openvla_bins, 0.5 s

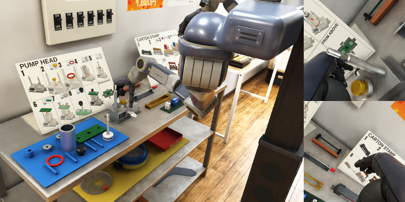R 183 -308 1254, -7 89 46, -78 -34 53, 96, tips 15 -12 123, 21 106 124, 4 106 125, -13 107 122, -28 104 102. L -133 -2 1228, -20 92 33, 71 37 -60, 62, tips 14 6 125, 14 -98 126, 6 -43 72, -10 -40 63, -21 -39 56. Base. Camera 643, 7 -88 -46

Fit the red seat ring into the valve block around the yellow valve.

128 128 128 128 128 128 255 128 128 128 128 128 128 128 128 128 128 128 128 128 128 128 129 122 125 128 128 128 173 128 123 129 128 133 129 129 128 129 128 127 128 127 127 129 128 128 128
